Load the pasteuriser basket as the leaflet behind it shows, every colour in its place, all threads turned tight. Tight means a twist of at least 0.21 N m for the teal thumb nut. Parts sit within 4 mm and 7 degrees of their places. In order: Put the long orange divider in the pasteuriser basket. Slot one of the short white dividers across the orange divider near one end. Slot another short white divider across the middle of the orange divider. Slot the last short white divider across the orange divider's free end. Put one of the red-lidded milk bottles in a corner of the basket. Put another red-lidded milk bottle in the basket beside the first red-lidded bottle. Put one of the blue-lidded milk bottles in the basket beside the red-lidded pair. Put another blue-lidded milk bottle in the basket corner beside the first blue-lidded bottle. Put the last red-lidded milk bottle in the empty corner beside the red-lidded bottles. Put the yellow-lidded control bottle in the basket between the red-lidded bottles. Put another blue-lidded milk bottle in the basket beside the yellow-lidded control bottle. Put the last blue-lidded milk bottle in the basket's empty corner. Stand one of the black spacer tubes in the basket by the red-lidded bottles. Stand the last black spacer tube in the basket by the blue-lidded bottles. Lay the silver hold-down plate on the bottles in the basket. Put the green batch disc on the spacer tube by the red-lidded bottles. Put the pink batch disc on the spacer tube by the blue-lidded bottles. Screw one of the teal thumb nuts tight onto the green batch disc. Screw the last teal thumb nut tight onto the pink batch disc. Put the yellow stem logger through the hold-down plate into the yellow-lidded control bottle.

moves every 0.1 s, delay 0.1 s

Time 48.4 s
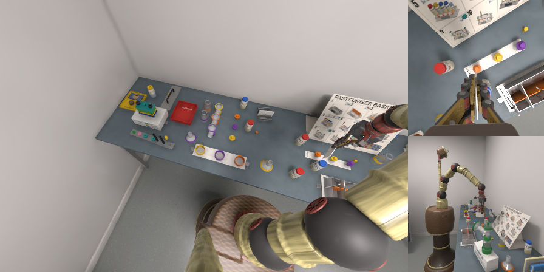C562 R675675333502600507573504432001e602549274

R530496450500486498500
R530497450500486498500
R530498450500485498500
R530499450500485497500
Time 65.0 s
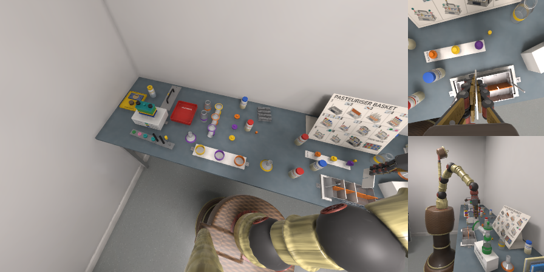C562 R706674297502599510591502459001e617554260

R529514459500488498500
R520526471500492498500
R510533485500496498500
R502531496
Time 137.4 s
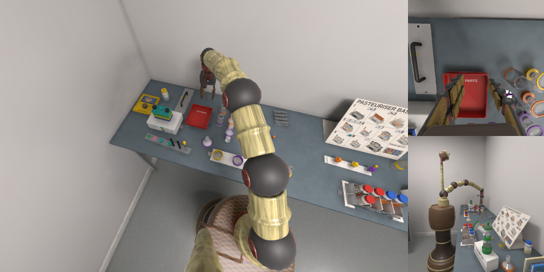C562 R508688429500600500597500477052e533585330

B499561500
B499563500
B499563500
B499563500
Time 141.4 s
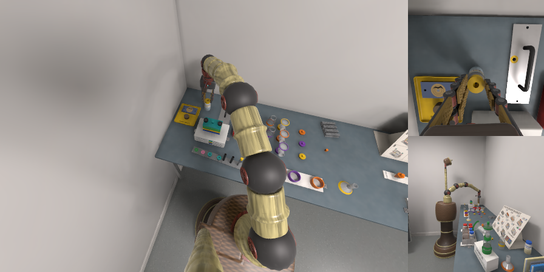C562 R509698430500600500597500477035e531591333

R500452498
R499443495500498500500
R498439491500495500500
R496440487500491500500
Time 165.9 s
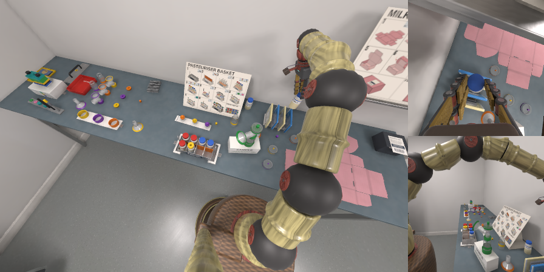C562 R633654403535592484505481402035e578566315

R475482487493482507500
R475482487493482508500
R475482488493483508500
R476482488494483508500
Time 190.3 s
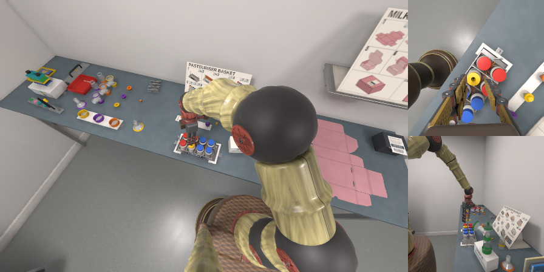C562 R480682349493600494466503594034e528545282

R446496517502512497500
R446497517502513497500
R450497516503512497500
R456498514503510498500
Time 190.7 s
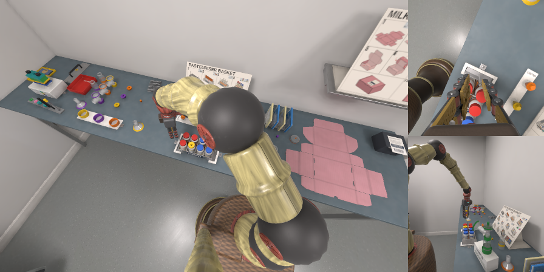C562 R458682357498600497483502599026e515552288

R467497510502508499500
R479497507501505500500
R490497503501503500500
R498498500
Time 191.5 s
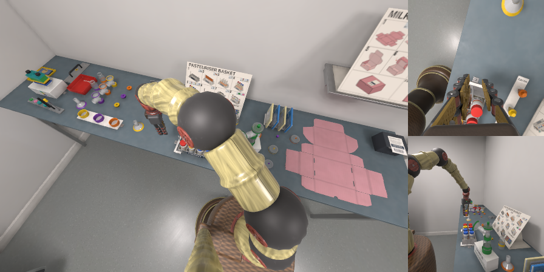C562 R445681361500600500494500600026e505558292

B500504500
B500507500
B500510500
B500513500
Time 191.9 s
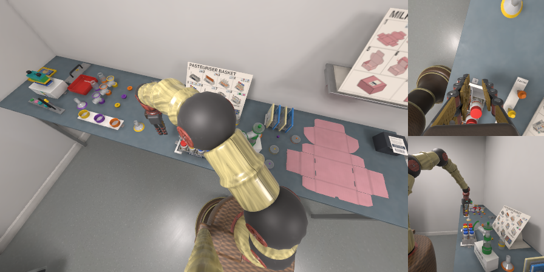C562 R445681361500600500494500600026e505559292

B499517500
B499519500
B499522500
B500525500
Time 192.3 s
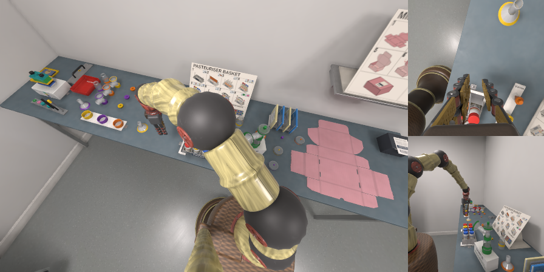C562 R445681361500600500494500600026e506559292

B500528499
B499530499
B499532500
B499535500
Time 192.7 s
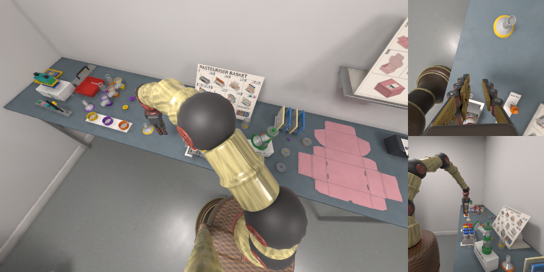C562 R445681361500600500494500600026e506559291

B499538500
B499540500
B499542500
B499544500
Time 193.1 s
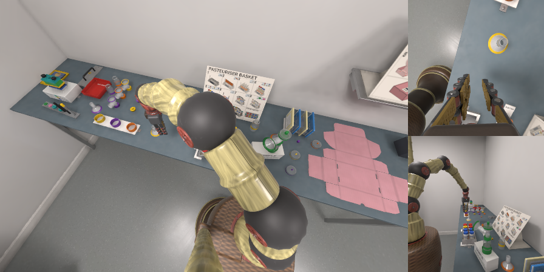C562 R445681361500600500494500600026e507559291

B499546499
B499548499
B499550500
B499551500
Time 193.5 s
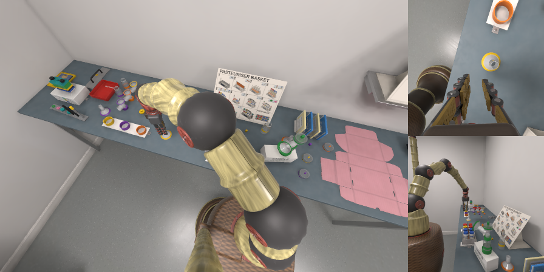C562 R445681361500600500494500600026e507559291

B499552500
B499554499
B499555500
B499556500
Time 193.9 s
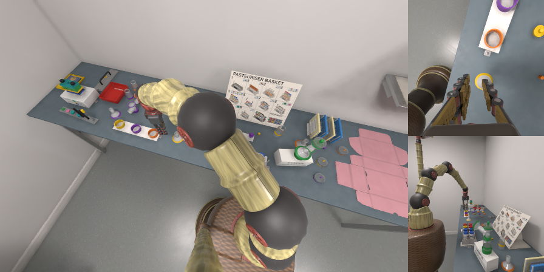C562 R445681361500600500494500600026e508558291

B498557500
B498557499
B499558499
B499558500
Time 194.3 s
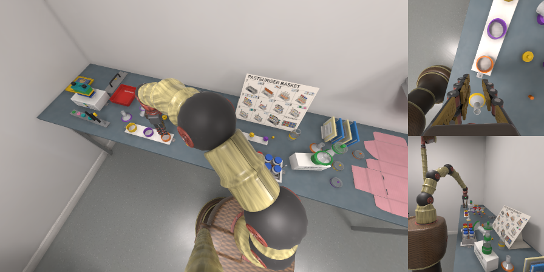C562 R445681361500600500494500600026e508558291

B499558500
B499558500
B499558499
B498558499
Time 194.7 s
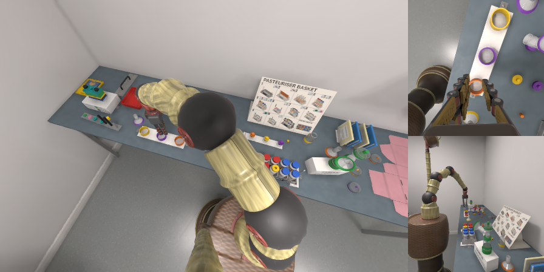C562 R445681361500600500494500600026e508558291

B498557499
B499557500
B499556500
B499555500
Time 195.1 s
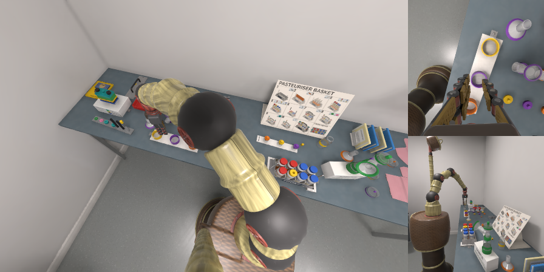C562 R445681361500600500494500600026e508558291

B499554500
B499553500
B499551499
B499549499
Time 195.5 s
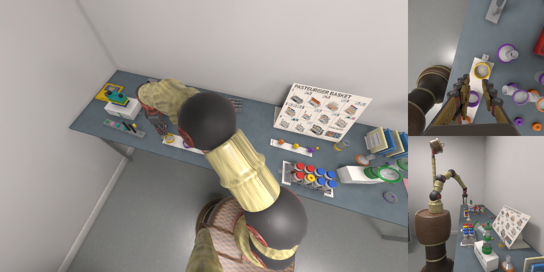C562 R446681361500600500494500600026e508558291

B499548500
B498546500
B499544500
B499542499
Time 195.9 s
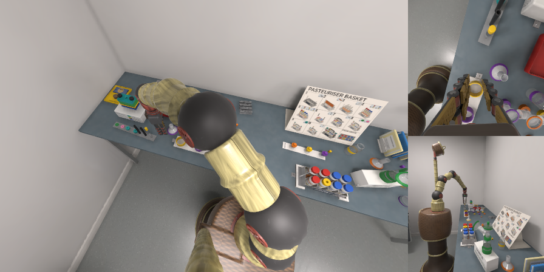C562 R446681361500600500494500600026e508558291

B499540500
B499538500
B499536500
B499533499
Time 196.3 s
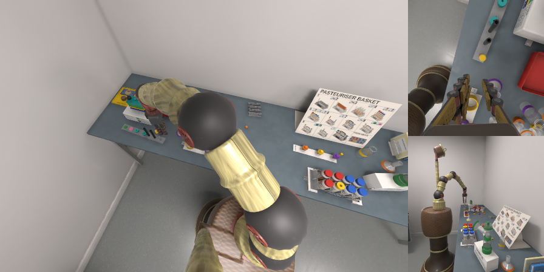C562 R446681361500600500494500600026e507558291

B499530499
B500527500
B500525500
B500522500
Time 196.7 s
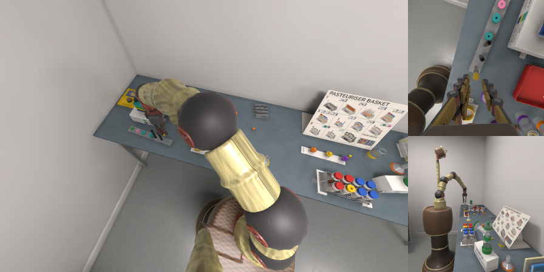C562 R446681361500600500494500600026e507558291

B499519500
B499516500
B500514500
B500511500
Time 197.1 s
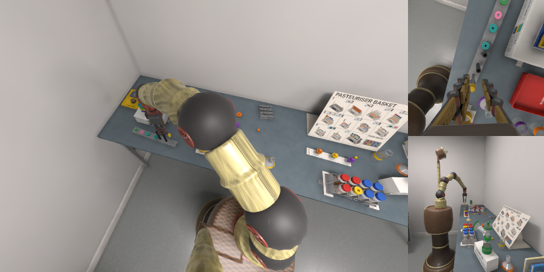C562 R446681361500600500494500600026e506558291

B500507500
B500504500
hold
hold
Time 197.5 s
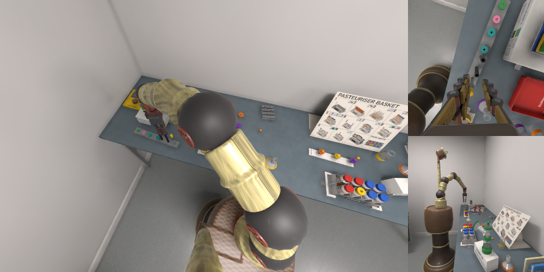C562 R446681361500600500494500600026e506558291

hold
hold
R498505500
R497512501
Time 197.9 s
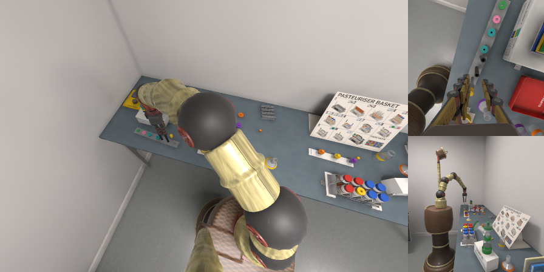C562 R445681361500600500494500600026e505558292

R497515500
R498511500
R500506498
hold
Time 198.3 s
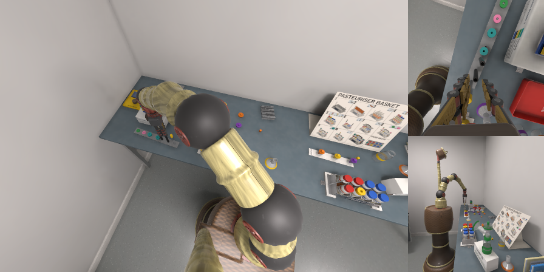C562 R444687362501600500494500600026e503562294

hold
hold
R501505499
R501513499500499500500
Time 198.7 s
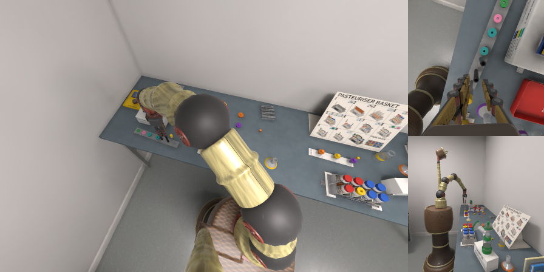C562 R444688362500600500494500600026e503562294

R501517499
R501515499500500501482
R501513499
R501511498
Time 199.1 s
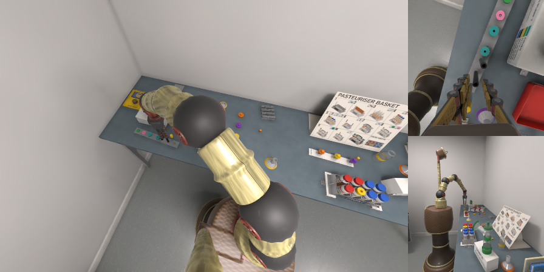C562 R444695362500600499493501600026e502565296

R501506499501500500500
hold
hold
hold
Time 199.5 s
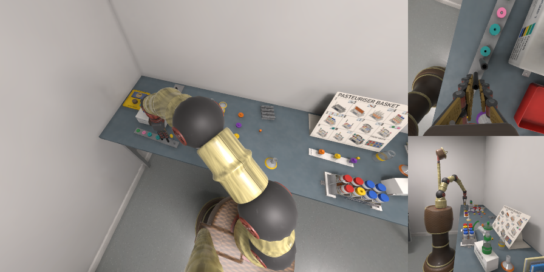C562 R444698362500600500493500600011e501566296

hold
hold
R500485499
R500470498
R500453499
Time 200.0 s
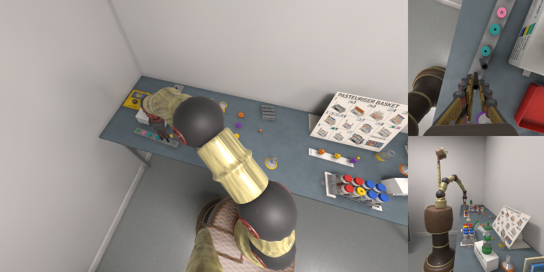C562 R444696362500600500493500600011e501566296

R502445498
R504440498
R509442496
R525456492499503499500
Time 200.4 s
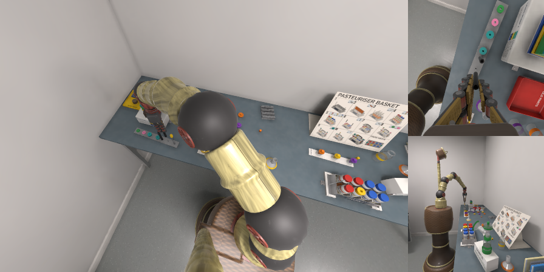C562 R445676362500600501493499600011e506556290

R542472487499505499500
R555487483500506500500
R558494482500505500500
R558499482500505499500
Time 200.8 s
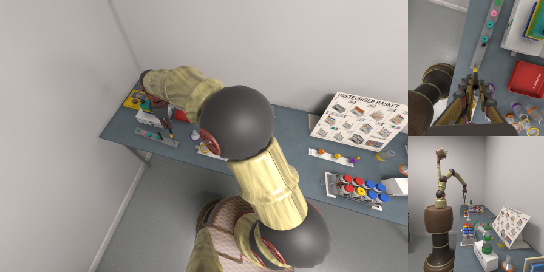C562 R459663358500600500499500600011e518546282

R557500483500506499500
R557500483500506499500
R558499482499506499500
R558499481499505499500
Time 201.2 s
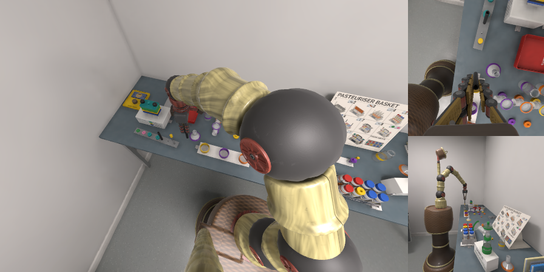C562 R482663351499600501507499600011e530539274

R558499482500505499500
R558499482500506499500
R558499482500506499500
R558499483500506499500
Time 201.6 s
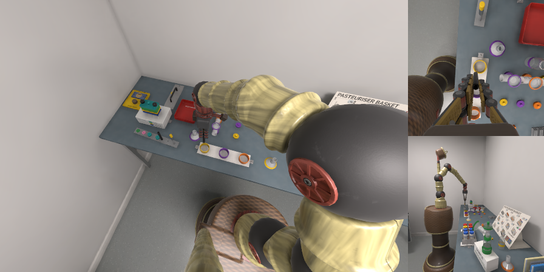C562 R505663344499600500514500599011e541535264

R558499483500506499500
R558499482499506499500
R558499482499505499500
R558499483500505499500
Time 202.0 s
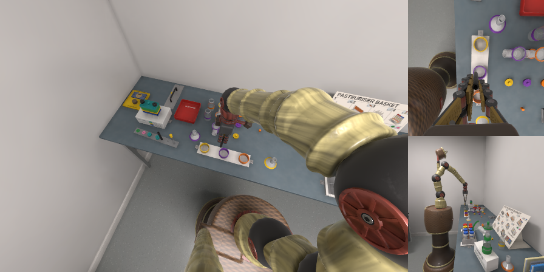C562 R528664338499600500523500597011e548532255

R558499483500506498500
R558499482500506498500
R558500482500505498500
R559500483500505499500
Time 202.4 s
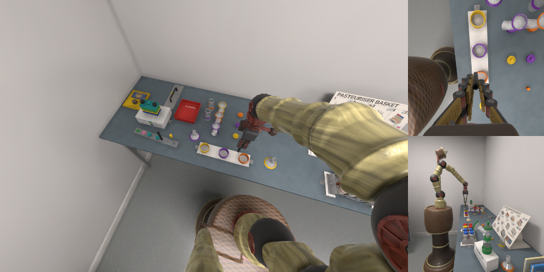C562 R551664331499600500531500595011e552531247

R559499483499506499500
R559499483499506498500
R558499483500506498500
R558499482500506498500
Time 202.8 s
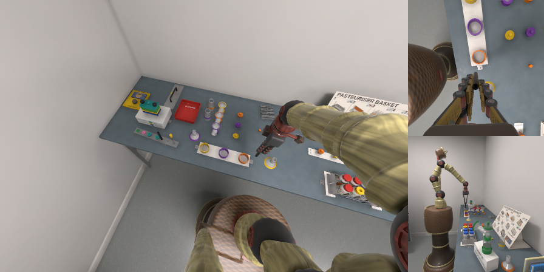C562 R575664325499600500538500592011e554531244

R559499482499506499500
R559500482499505499500
R559500483500505498500
R559499483500506498500
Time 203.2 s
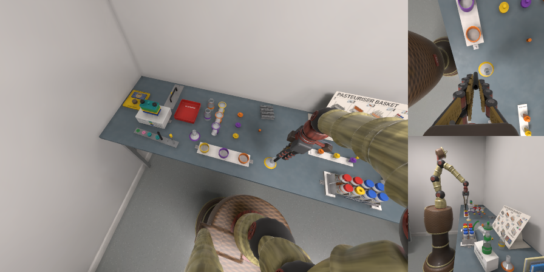C562 R598664318498600500545500589011e557531246

R559499483499506498500
R559499483499506499500
R559499483499505499500
R559499483500505498500
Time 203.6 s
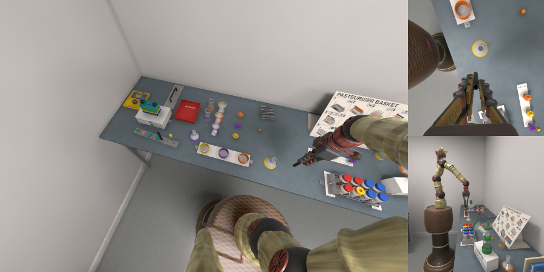C562 R621664311499600500553500585011e565532250

R558499483500506498500
R558499482499506498500
R558499483499506499500
R559500483500505499500
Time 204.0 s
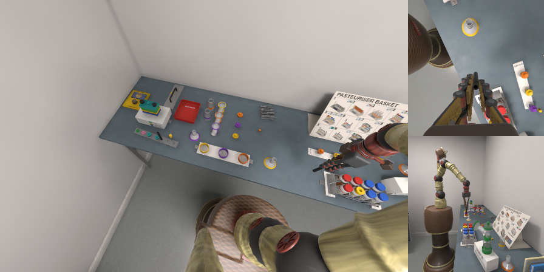C562 R644664305499600501559500580011e575535254

R558500483500505499500
R553500484499505498500
R546501487499505498500
R530507491
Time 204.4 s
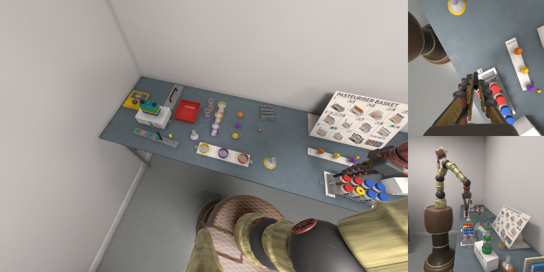C562 R667665298499600500565500576011e589539257

R515512495
R504510499500500499500
hold
hold
